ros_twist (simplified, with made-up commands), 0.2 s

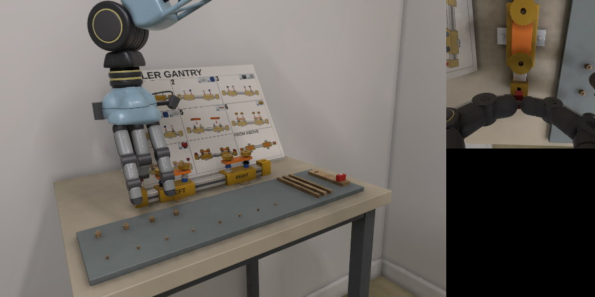R 900 -307 65, 0 0 -100, -63 77 0, 2, tips 0 -16 158, 30 94 176, 0 10 160, -30 97 176. Camera 618 261 272, 18 -95 -26, -98 -17 -5

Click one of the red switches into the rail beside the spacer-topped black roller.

twist: {linear: {x: -0.001, y: 0.007, z: -0.020}, angular: {x: 0.00, y: 0.00, z: 0.00}}
gripper: {position: 0.000}
thumb: {thumb_x: 0.000, thumb_y: 0.000, thumb_z: 0.000}
index: {index_x: 0.000, index_y: 0.000, index_z: 0.000}
middle: {middle_x: 0.000, middle_y: 0.000, middle_z: 0.000}
ring: {ring_x: 0.000, ring_y: 0.000, ring_z: 0.000}
